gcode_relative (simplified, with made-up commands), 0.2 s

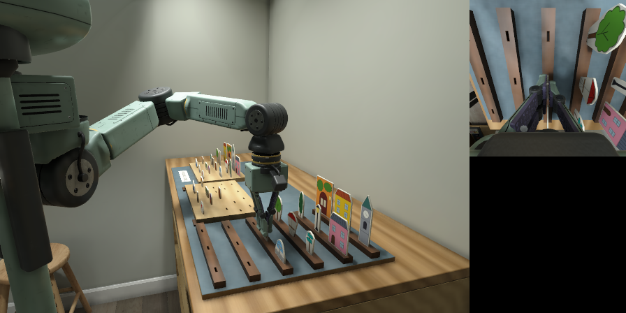R 514 -297 60, 0 0 -100, 71 -70 0, 2. Base. Camera -54 -545 369, 84 49 -23, 50 -87 -1

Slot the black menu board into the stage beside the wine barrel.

G91 G1 X0.0 Y0.0 Z0.0 A0.0 B0.0 C0.0 S0.0
